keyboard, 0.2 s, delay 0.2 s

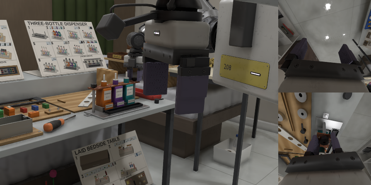R -10 272 1452, 0 100 0, 93 0 -36, 35. L 50 106 444, 0 100 0, -38 0 93, 94. Base. Camera 400, 1 23 97, 100 -4 0

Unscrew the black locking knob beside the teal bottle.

R> x35
